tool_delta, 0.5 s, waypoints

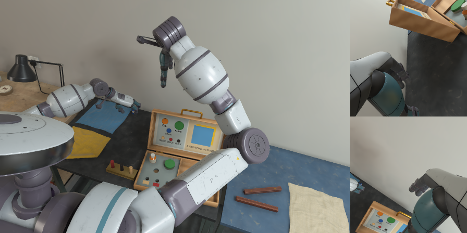R 15 539 861, 0 100 0, 25 0 97, 119, tips 21 -14 152, 30 130 154, 6 130 155. L -202 963 1098, 11 94 33, -99 11 1, 56, tips 22 -20 153, 30 -96 155, 6 -97 155. Base. Camera 1096, 5 67 74, 100 -8 0

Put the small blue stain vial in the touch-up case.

R500500500500500500500 L402501560506500510501t500500500i500500500m500500500 B500500500
